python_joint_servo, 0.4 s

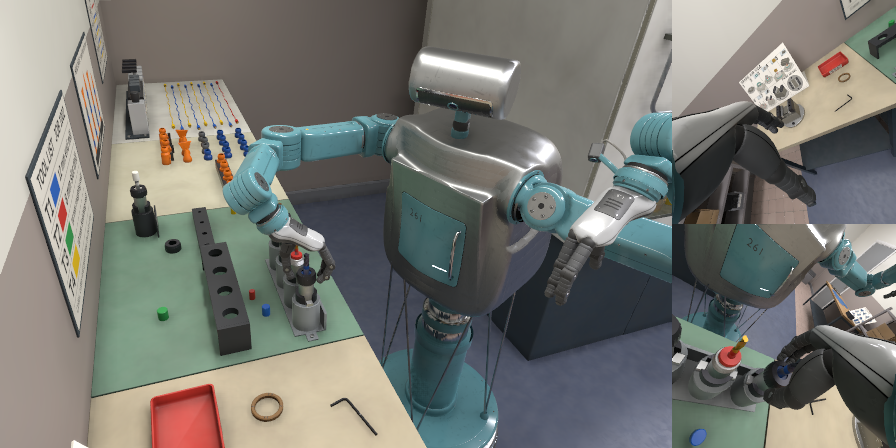R joints 105 13 -86 62 129 -94 -87, 500 -30 986, 0 1 -100, -76 65 1, 45, tips 15 17 124, 24 77 126, 6 77 126. L joints 36 90 34 120 102 -109 32, 339 411 1181, 0 0 -100, -100 0 0, 96, tips 15 12 123, 21 -106 124, 4 -106 125. Torso joints 234. Base. Camera 980 618 1604, -56 -65 -52, -77 63 4
right.servo_j([1.826, 0.228, -1.505, 1.089, 2.245, -1.646, -1.519])
right.gripper.move(0.045)
right.move_thumb(0.015, 0.017, 0.124)
right.move_index(0.024, 0.077, 0.126)
right.move_middle(0.006, 0.077, 0.126)
left.servo_j([0.621, 1.577, 0.601, 2.097, 1.775, -1.898, 0.561])
left.gripper.move(0.096)
left.move_thumb(0.015, 0.012, 0.123)
left.move_index(0.021, -0.106, 0.124)
left.move_middle(0.004, -0.106, 0.125)
torso.move(0.234)
base.move(0.000, 0.000, 0.000)

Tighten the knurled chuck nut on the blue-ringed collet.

right.servo_j([1.950, -0.102, -1.830, 0.687, 2.357, -2.017, -2.323])
right.gripper.move(0.046)
right.move_thumb(0.015, 0.016, 0.124)
left.servo_j([0.621, 1.579, 0.601, 2.096, 1.777, -1.897, 0.562])
